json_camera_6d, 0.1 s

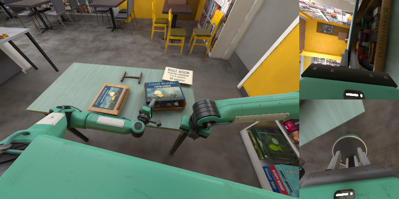R 188 174 525, 1 62 78, 92 31 -25, 50. L 26 12 681, 42 -68 61, 1 67 74, 8. Base. Camera 642, 0 -62 -78
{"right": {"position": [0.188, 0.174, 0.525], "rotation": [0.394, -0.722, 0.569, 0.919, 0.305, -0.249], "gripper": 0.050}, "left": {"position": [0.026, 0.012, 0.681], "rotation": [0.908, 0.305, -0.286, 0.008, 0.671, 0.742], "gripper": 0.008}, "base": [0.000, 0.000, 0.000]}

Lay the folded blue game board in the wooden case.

{"right": {"position": [0.188, 0.174, 0.525], "rotation": [0.394, -0.721, 0.569, 0.919, 0.306, -0.249], "gripper": 0.050}, "left": {"position": [0.027, 0.018, 0.688], "rotation": [0.907, 0.309, -0.286, 0.013, 0.660, 0.751], "gripper": 0.001}, "base": [0.000, 0.000, 0.000]}
